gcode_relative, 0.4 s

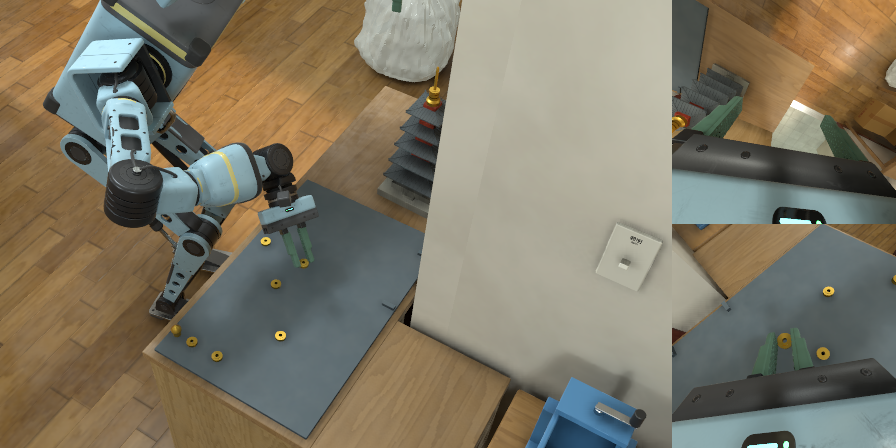R 517 -418 845, 50 -54 -68, -73 -68 0, 20. L 566 162 1130, 0 0 -100, 0 100 0, 110. Base. Camera 854 -1401 2143, -17 64 -75, 96 29 2

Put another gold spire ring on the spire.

T1 G91 G1 X35.7 Y82.9 Z69.0 A0.2 B0.4 C6.7 S11.6
